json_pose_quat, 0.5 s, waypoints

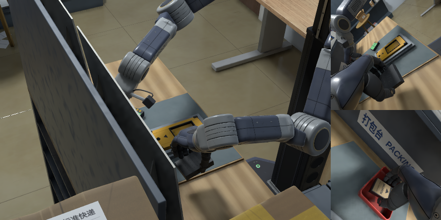R 680 -5 40, 1 0 -100, 98 22 1, 49, tips 14 15 125, 21 79 126, 4 79 126, -12 78 121, -28 75 109. L 514 206 100, -1 0 -100, 1 100 0, 51, tips 16 -14 124, 21 -80 125, 4 -80 126, -13 -75 122, -28 -75 109. Base. Camera 977 917 1020, -35 -66 -66, -89 45 1
{"right": {"position": [0.680, -0.005, 0.040], "rotation": [0.004, 0.625, 0.781, 0.000], "gripper": 0.049, "thumb": [0.014, 0.015, 0.125], "index": [0.021, 0.079, 0.126], "middle": [0.004, 0.079, 0.126], "ring": [-0.012, 0.078, 0.121], "little": [-0.028, 0.075, 0.109]}, "left": {"position": [0.514, 0.206, 0.100], "rotation": [0.004, -0.003, -1.000, 0.002], "gripper": 0.051, "thumb": [0.016, -0.014, 0.124], "index": [0.021, -0.080, 0.125], "middle": [0.004, -0.080, 0.126], "ring": [-0.013, -0.075, 0.122], "little": [-0.028, -0.075, 0.109]}, "base": [0.000, 0.000, 0.000]}

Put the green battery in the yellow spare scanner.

{"right": {"position": [0.651, -0.026, 0.081], "rotation": [0.005, 0.739, 0.673, 0.000], "gripper": 0.073, "thumb": [0.015, 0.002, 0.125], "index": [0.021, 0.091, 0.126], "middle": [0.004, 0.090, 0.126], "ring": [-0.012, 0.091, 0.121], "little": [-0.028, 0.092, 0.108]}, "left": {"position": [0.514, 0.206, 0.101], "gripper": 0.036, "thumb": [0.017, -0.054, 0.112], "index": [0.020, -0.057, 0.121], "middle": [0.005, -0.065, 0.122], "ring": [-0.012, -0.072, 0.121], "little": [-0.027, -0.075, 0.109]}}
